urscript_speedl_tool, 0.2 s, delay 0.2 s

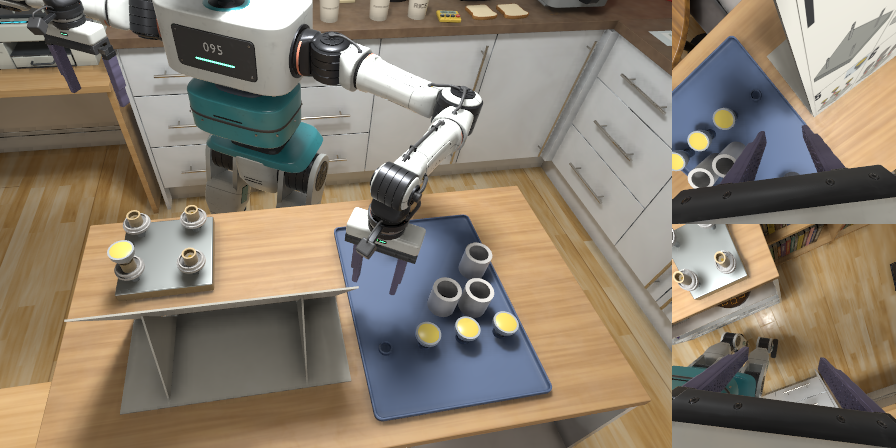R -529 604 916, 0 100 0, -93 0 35, 128. L 110 727 493, -1 100 0, -93 -1 36, 66. Base. Camera 837, 3 75 66, 100 -5 0

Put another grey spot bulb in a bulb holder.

speedl(in_tool([0.000, 0.000, 0.000, 0.00, 0.00, 0.00]), a=5) # right
rq_move(0) # right
speedl(in_tool([0.077, -0.208, 0.025, -0.01, 0.00, -0.23]), a=5) # left
rq_move(123) # left
set_base([0.000, 0.000, 0.00])
